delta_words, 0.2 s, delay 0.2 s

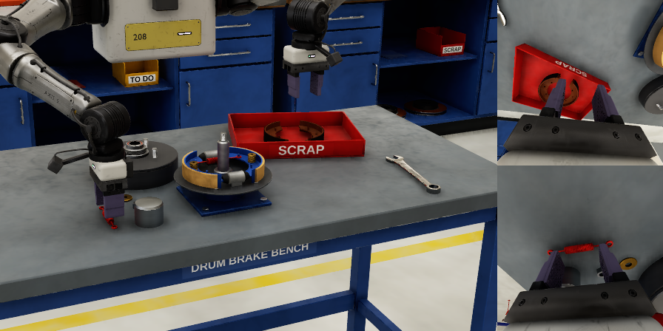R -270 648 1446, 0 100 0, -41 0 91, 59. L 138 494 1768, 0 100 0, -92 0 -40, 46. Base. Camera 682, 1 36 93, 100 -1 0

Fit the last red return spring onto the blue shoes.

R down 14 near 1 tipaway 0 L right 0 B500500500
